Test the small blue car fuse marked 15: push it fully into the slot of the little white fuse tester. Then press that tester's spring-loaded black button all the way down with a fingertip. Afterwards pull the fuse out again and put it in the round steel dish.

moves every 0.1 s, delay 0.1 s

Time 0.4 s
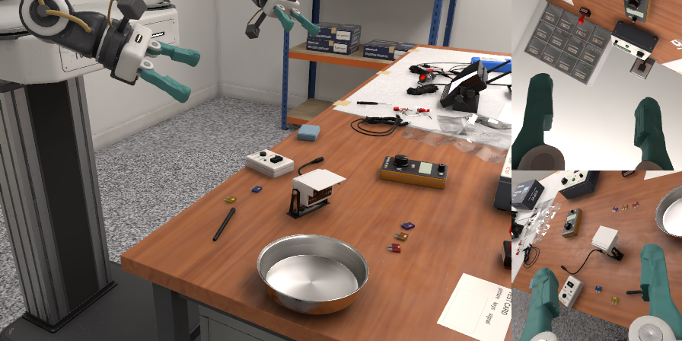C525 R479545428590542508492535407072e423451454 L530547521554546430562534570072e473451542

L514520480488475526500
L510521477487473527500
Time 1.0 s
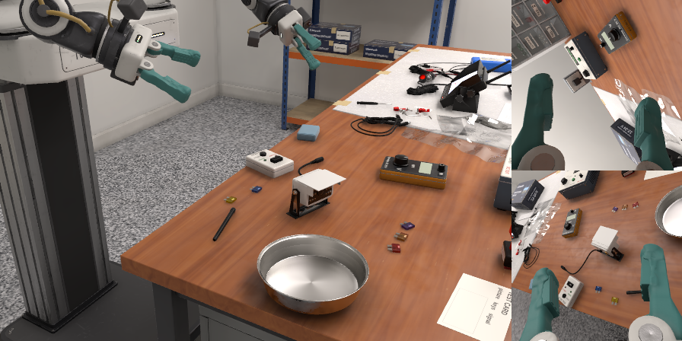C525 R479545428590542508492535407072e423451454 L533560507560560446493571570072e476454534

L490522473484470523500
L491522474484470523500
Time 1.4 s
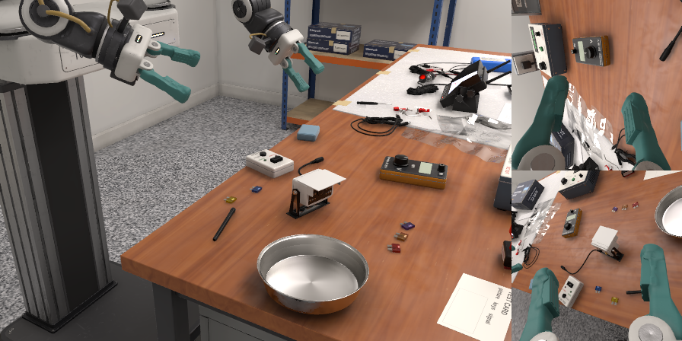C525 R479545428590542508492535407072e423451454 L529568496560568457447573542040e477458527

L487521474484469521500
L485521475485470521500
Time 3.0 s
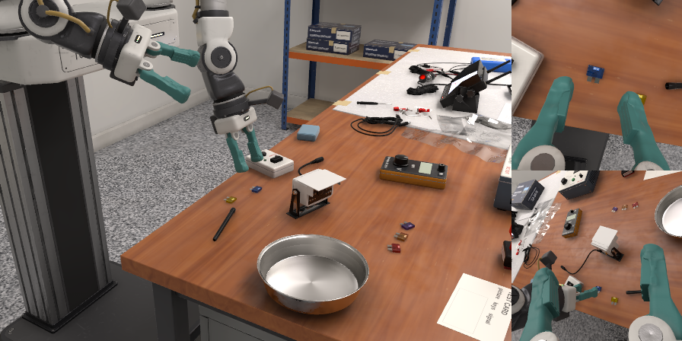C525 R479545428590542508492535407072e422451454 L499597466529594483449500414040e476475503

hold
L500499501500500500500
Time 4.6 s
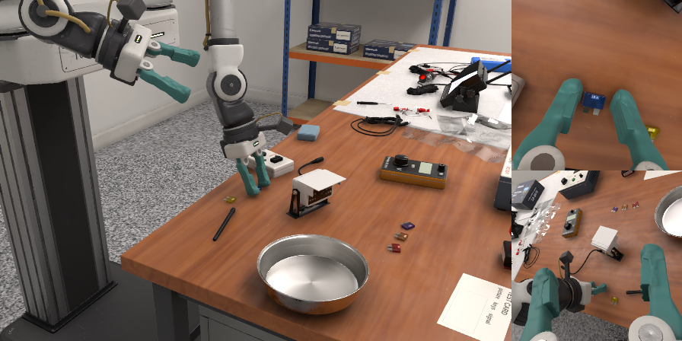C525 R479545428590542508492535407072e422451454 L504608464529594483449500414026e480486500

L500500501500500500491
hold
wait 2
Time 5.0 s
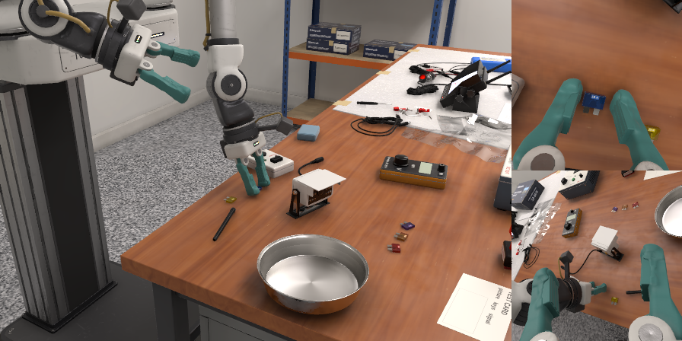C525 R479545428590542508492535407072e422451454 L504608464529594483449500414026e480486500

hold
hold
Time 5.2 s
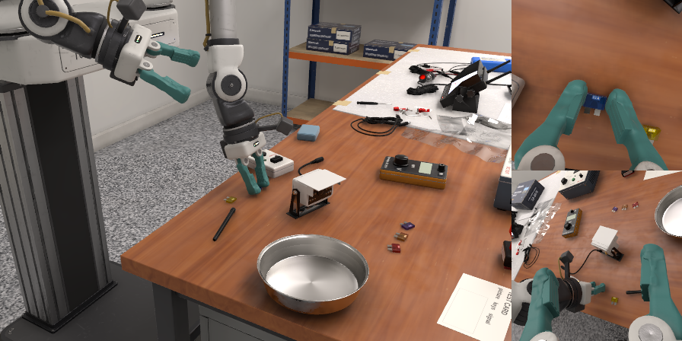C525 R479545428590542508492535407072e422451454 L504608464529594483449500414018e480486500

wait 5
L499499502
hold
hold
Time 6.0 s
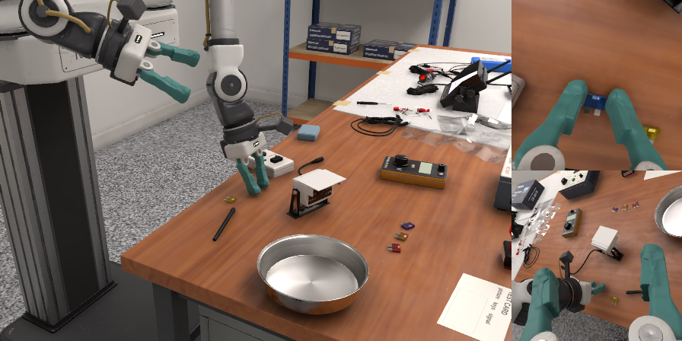C525 R479545428590542508492535407072e422451454 L504608464529594483449500414018e480486500

hold
L500497501
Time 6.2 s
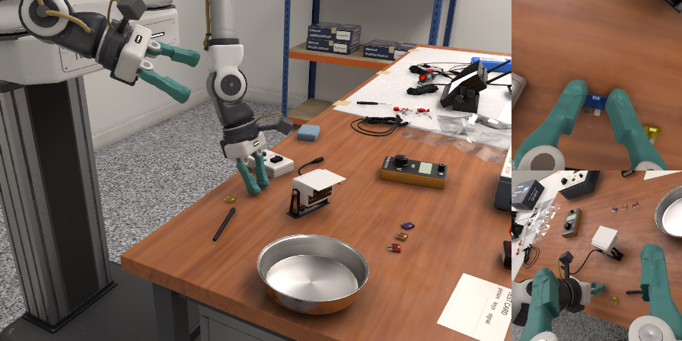C525 R479545428590542508492535407072e422451454 L504608464529594483449500414018e480486500

L500493501500502500500
L499487500500509500500
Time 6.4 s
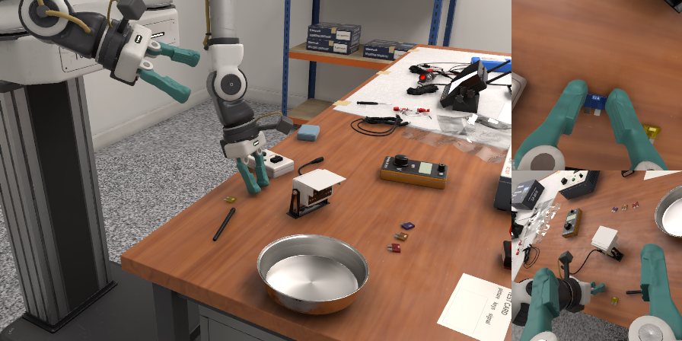C525 R479545428590542508492535407072e422451454 L504607464529594482448500414018e480485500

L499483500500518500500
L500482503500527500500
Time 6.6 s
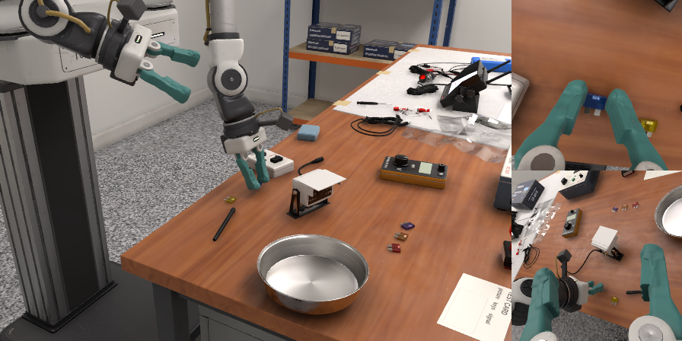C525 R479545428590542508492535407072e422451454 L504603464526594478436500423018e480482502

L501483506500533500500
L503485510500535500500
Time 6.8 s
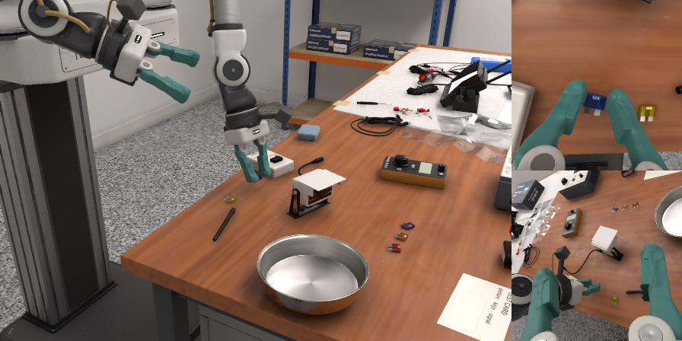C525 R479545428590542508492535407072e422451454 L504601465523594474424501435018e482479506

L504487511500535501500
L504489512500535501500
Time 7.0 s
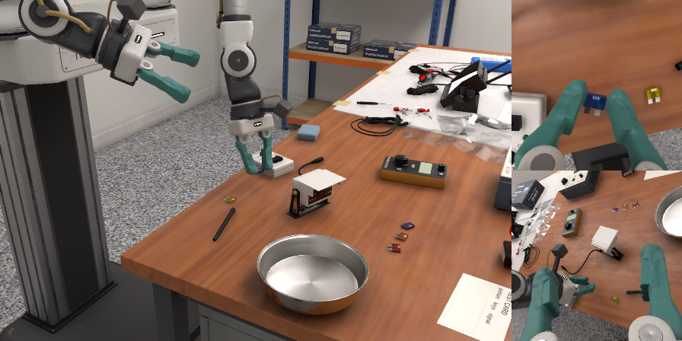C525 R479545428590542508492535407072e422451454 L504598467516594470411500455018e486477511

L504490512499536500500
L503493512499536500500
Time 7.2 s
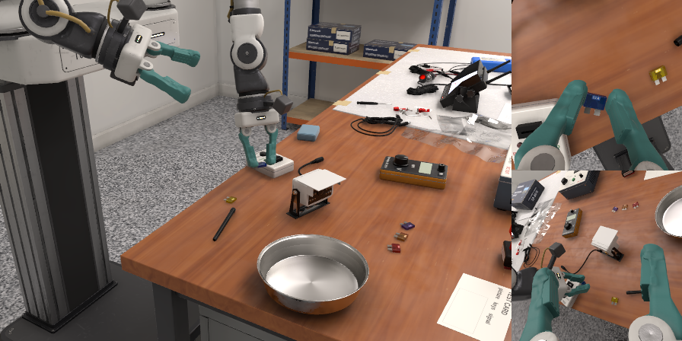C525 R479545428590542508492535407072e422451454 L505596469506594466401501483018e489476517

L503495512500536501500
L503497512500536501500
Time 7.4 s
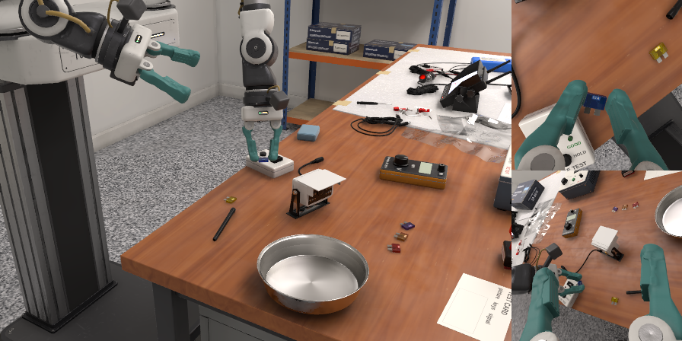C525 R479545428590542508492535407072e422451454 L506595471497594466400500507018e492476521

L503498512500536500500
L503498512500536500500e509507511
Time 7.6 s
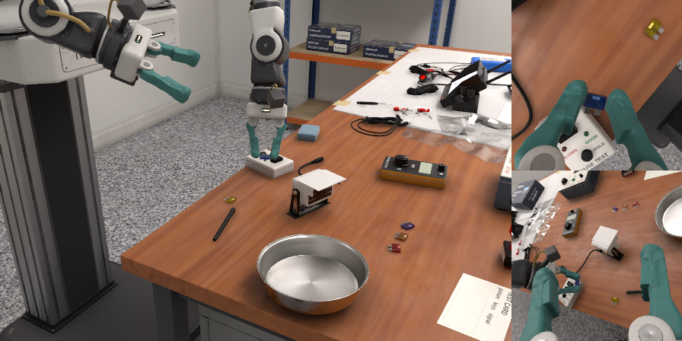C525 R479545428590542508492535407072e422451454 L507595474490594468405500531018e495478525

L503498512500535500500e507507508
L503498512500536501500e507508507
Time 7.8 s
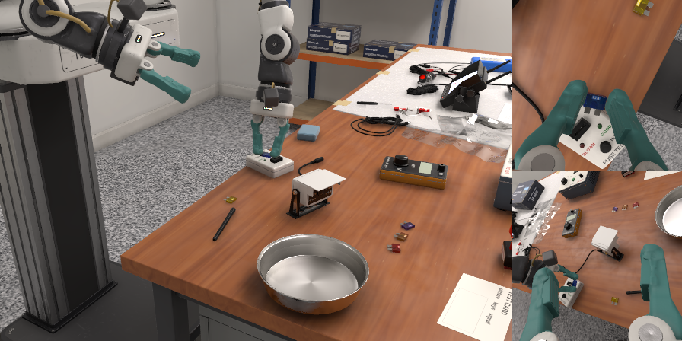C525 R479545428590542508492535407072e422451454 L507595475484594470412500548018e496479526

L503498513500536501500e507508506
L503498513500536500500
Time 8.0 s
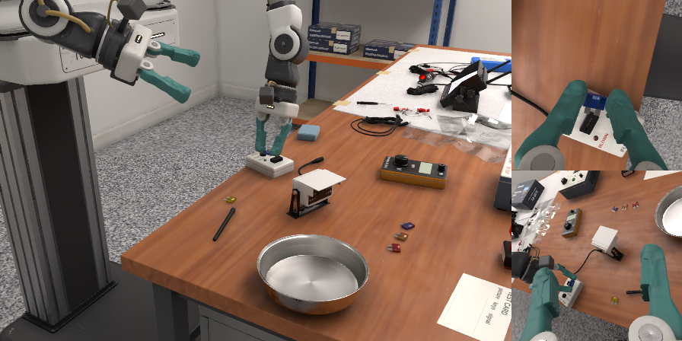C525 R479545428590542508492535407072e422451454 L508594478475594477431500572018e497480528

L503499513500535500500
L503503512500532500500
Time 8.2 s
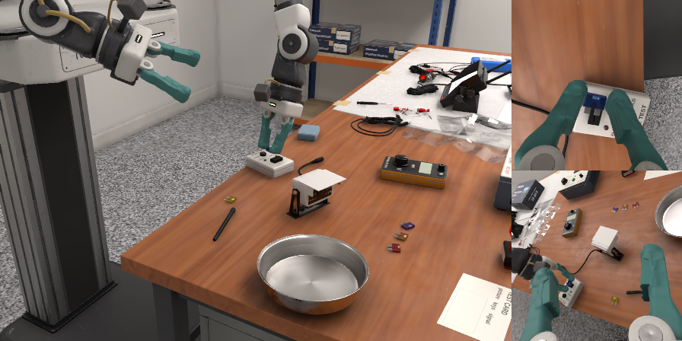C525 R479545428590542508492535407072e422451454 L509594481471594483449500586018e498482528

L503507512500529500500
L503509510500522500500
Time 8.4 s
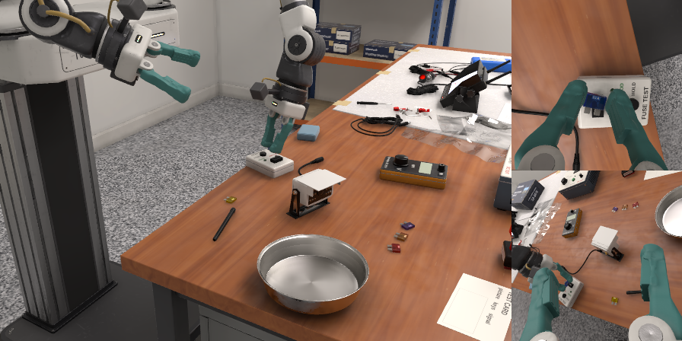C525 R479545428590542508492535407072e422451454 L510596482468594487462500593018e500484528

L502508507500515500500
L501505504500508500500
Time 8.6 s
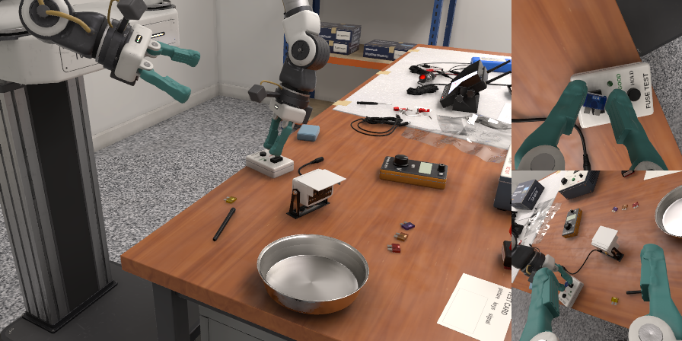C525 R479545428590542508492535407072e422451454 L510598484467594492475500597018e500486528

hold
hold
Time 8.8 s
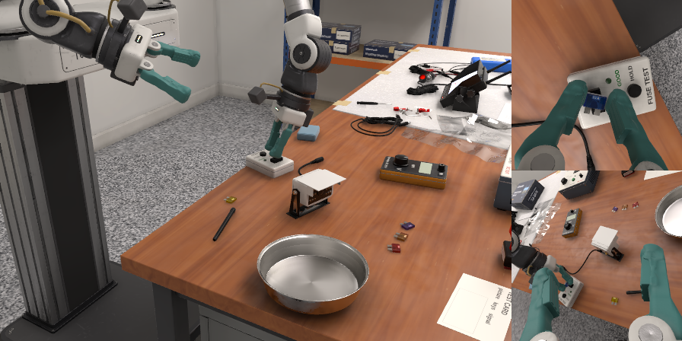C525 R479545428590542508492535407072e422451454 L511598484467594492476500597018e501487528

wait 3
L499499500
hold
hold
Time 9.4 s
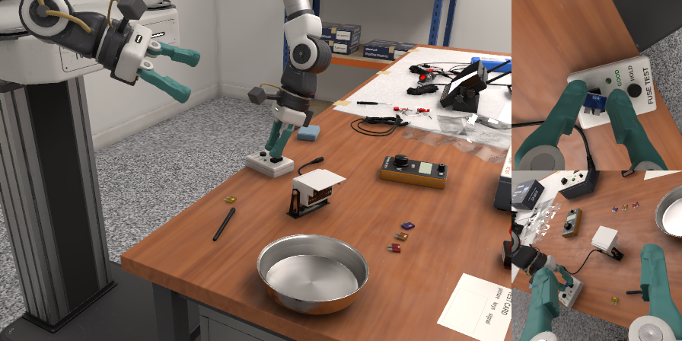C525 R479545428590542508492535407072e422451454 L510598484467594492476500597018e501487528

hold
L499502501
L498504501
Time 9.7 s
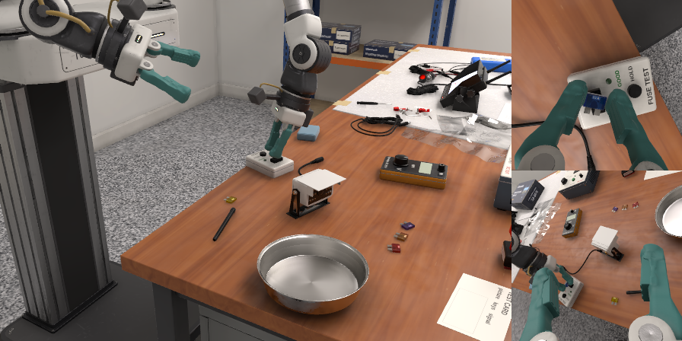C525 R479545428590542508492535407072e422451454 L510598484467594492476500597018e501487528

L498505501
L499504501500500500513
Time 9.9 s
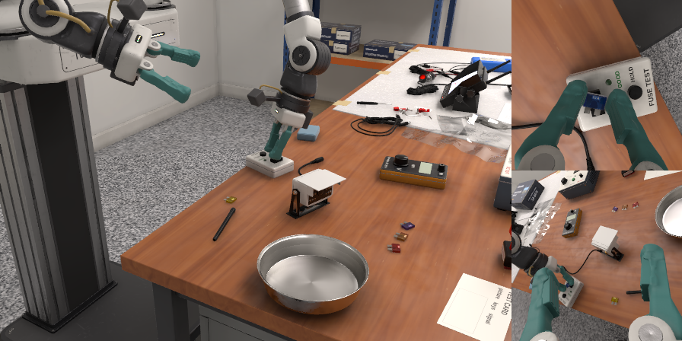C525 R479545428590542508492535407072e422451454 L510600484467594492476500597018e501488528

hold
hold
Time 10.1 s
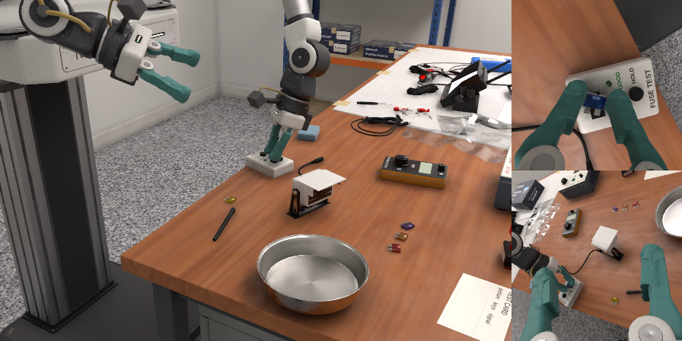C525 R479545428590542508492535407072e422451454 L510600484467594492476500597020e501488528

hold
hold
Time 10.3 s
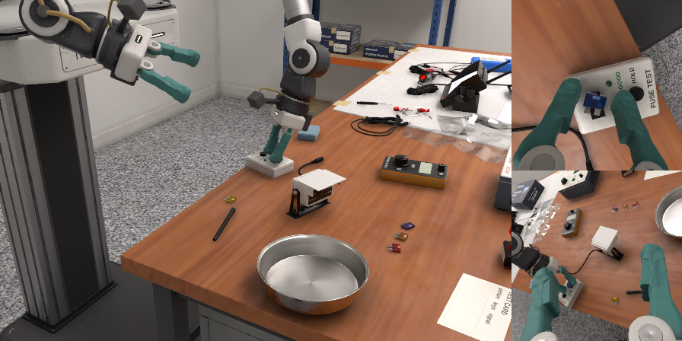C525 R479545428590542508492535407072e422451454 L510600484467594492476500597031e501488528

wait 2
Le503503506
Le507507515
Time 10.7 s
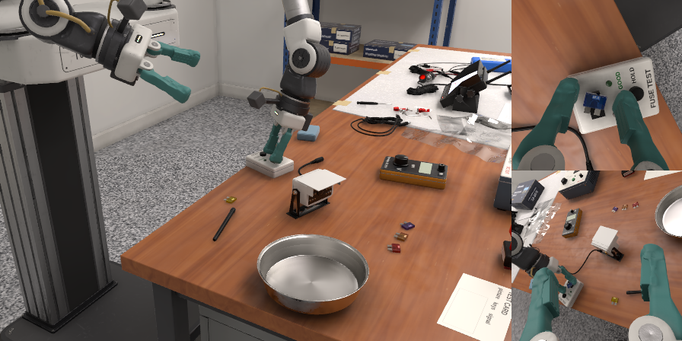C525 R479545428590542508492535407072e422451454 L510600484467594492476500597031e501489528

Le510511521
Le510514523
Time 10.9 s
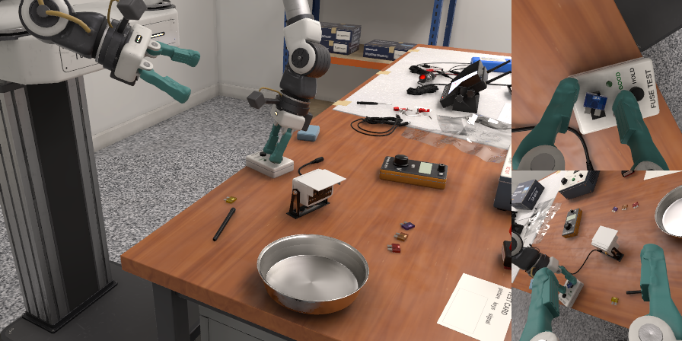C525 R479545428590542508492535407072e423451454 L510600484467594492476500597031e503491532

L500499501501500496500e505506513
L500499501502500489500e497492497
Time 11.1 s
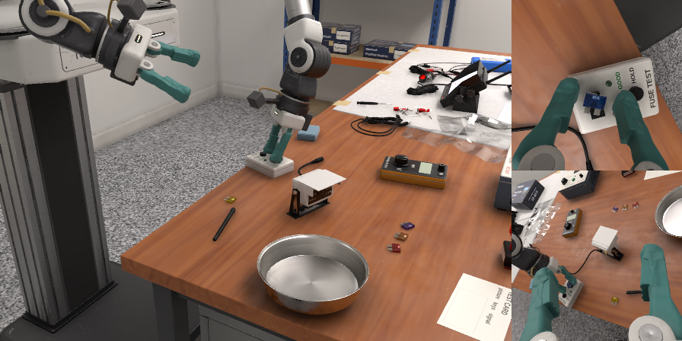C525 R479545428590542508492535407072e422451454 L510600485468594493476499597031e505492536

L499498500505500480500
L499499501508500473500
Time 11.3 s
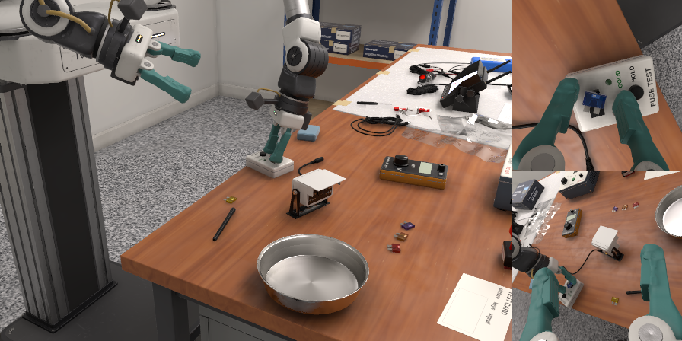C525 R479545428590542508492535407072e423451454 L510600485479598495476500597031e502488532

L500498501509500468500
L501497501509500466500
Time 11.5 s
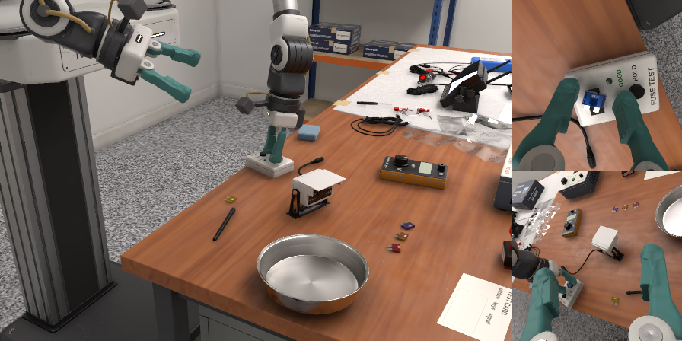C525 R479545428590542508492535407072e423451454 L510601485494600499476499597031e495481521

L501496500508500466500e422486420
L501495500509500465500e410504424
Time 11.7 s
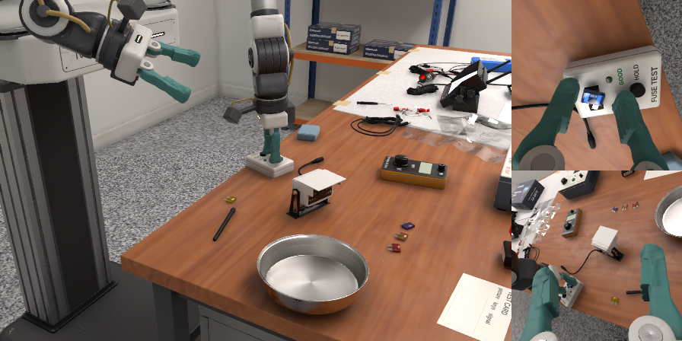C525 R479545428590542508492535407072e423451454 L511600485521598506476499597031e481477506

L501496500509500465500e401524432
L502497499509501463500e401539446
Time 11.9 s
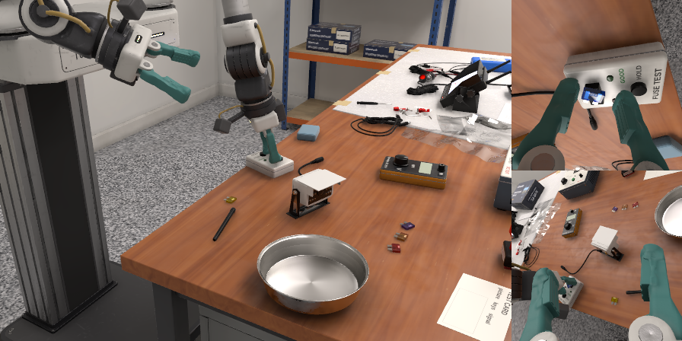C525 R479545428590542508492535407072e422451454 L511600485536593510475499597031e463481493

L503496498509501463500e414549464
L503497499509501463500e429553479
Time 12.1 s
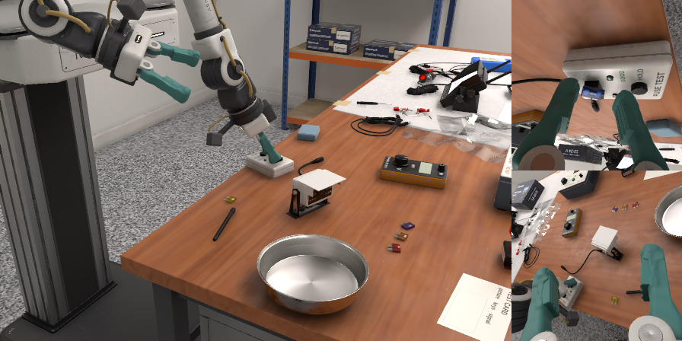C525 R479545428590542508492535407072e422451454 L511600485561578516476499597031e446489486

R500499502 L502498500508500466500
L501499501506500473500
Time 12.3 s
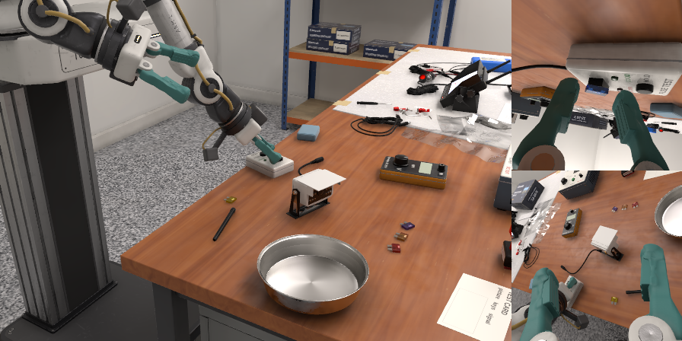C525 R479545428590542508492535407072e422451454 L511600485574565519476499597031e436499483

L500499501504500482500
L500499501502500491500
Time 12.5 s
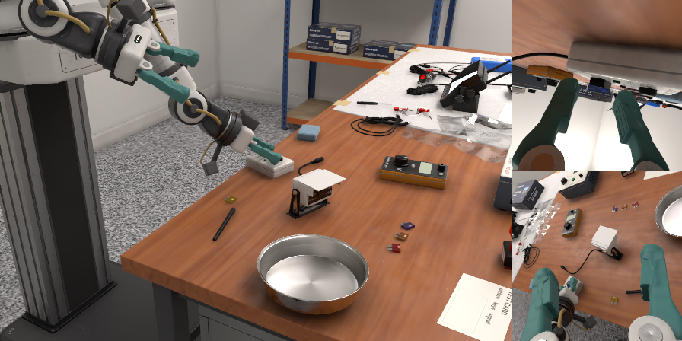C525 R479545428590542508492535407072e422451454 L512600485583552521476500597031e432504483

hold
hold
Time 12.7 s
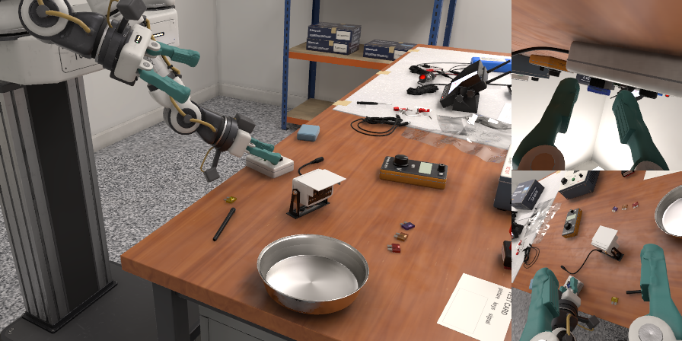C525 R479545428590542508492535407072e422451454 L512600485585547521476500597031e431506483

hold
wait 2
L500500502
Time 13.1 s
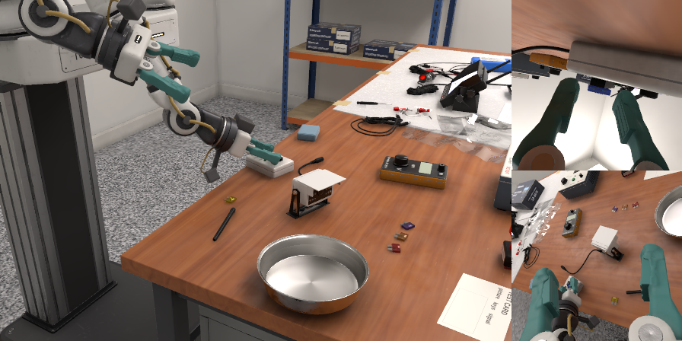C525 R479545428590542508492535407072e422451454 L512600485586547521476500597031e431506483

hold
hold
L500499501
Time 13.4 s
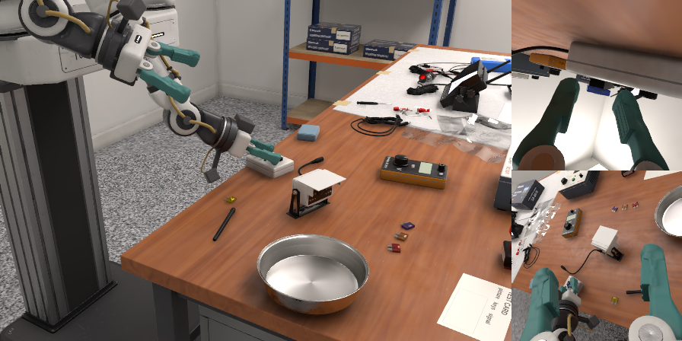C525 R479545428590542508492535407072e422451454 L512600485585547521476500597031e431506483

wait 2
L500500501
L499502502500500500484
hold
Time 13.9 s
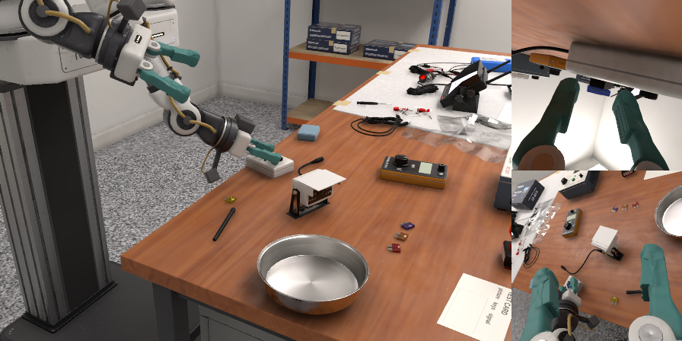C525 R479545428590542508492535407072e422451454 L512600485585547521476500597031e431506483

hold
hold
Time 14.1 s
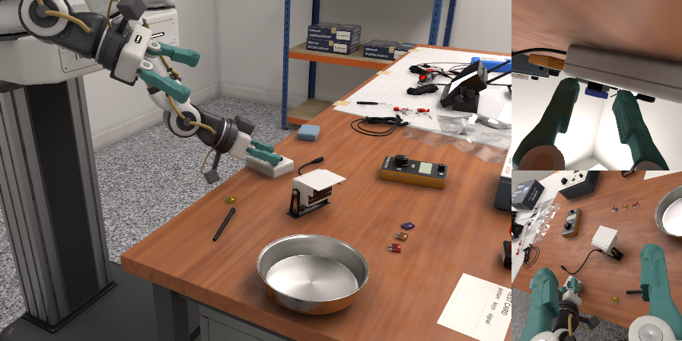C525 R479545428590542508492535407072e422451454 L512600485585547521476500597029e431507483

L500499501
L500499501500500500493
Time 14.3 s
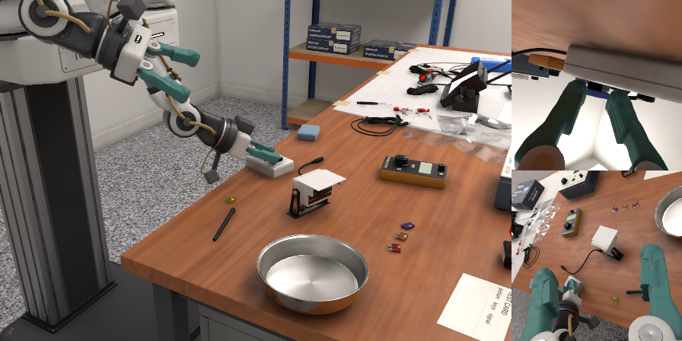C525 R479545428590542508492535407072e422451454 L512600485585547521476500597018e431507483

hold
hold
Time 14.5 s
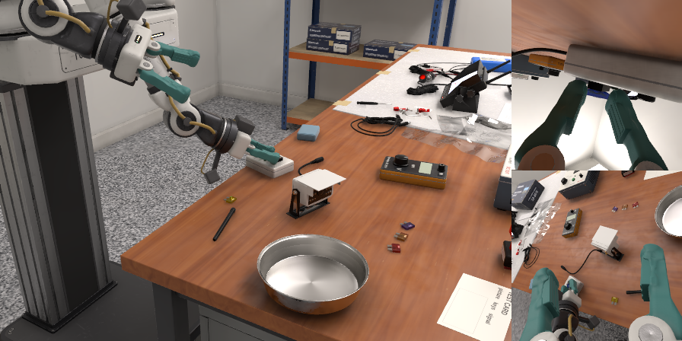C525 R479545428590542508492535407072e422451454 L512600485585547521476500597018e431506483

hold
L500497501499499500500
L500494501496497501500
L500491501491492502500
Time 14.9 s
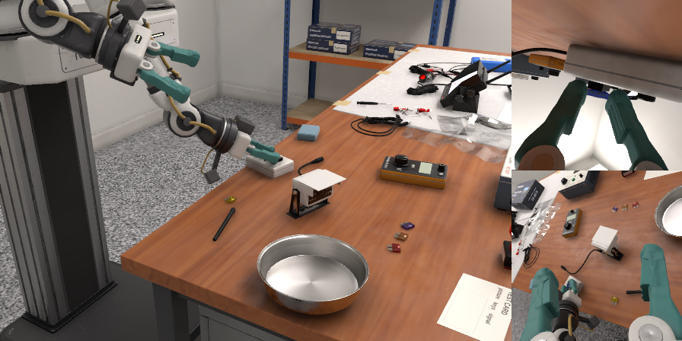C525 R479545428590542508492535407072e422451454 L512599485585548522474502597018e432505483

L500490500486487504500
L500492500481482506500
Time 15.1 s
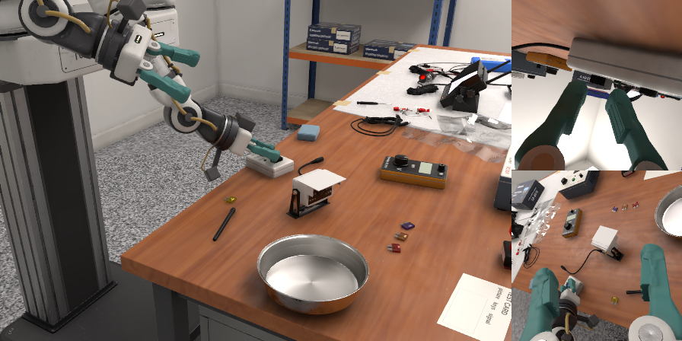C525 R479545428590542508492535407072e422451454 L512598485582552524467509594018e433501483

L500494500476479507500
L500495500474477508500
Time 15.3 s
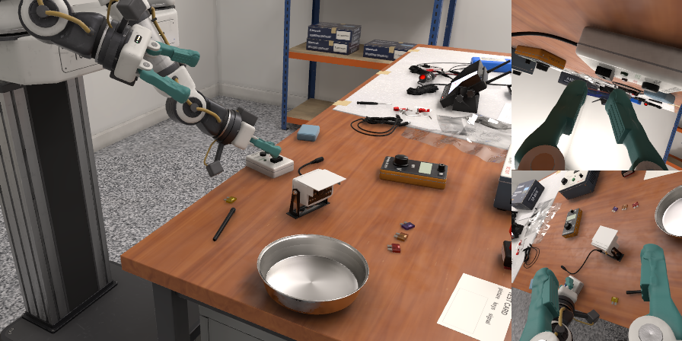C525 R479545428590542508492535407072e422451454 L512597485578557526457518589018e437497483

L500494500474476508500
L500494501474476508500
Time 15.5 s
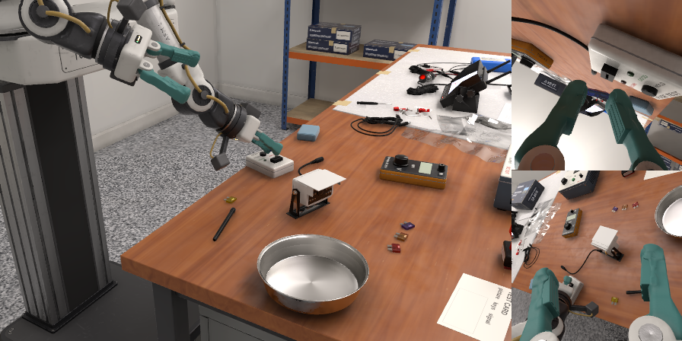C525 R479545428590542508492535407072e422451454 L512596484568568527439532573018e442491485

L500495501474477508500
L500495502474477508500
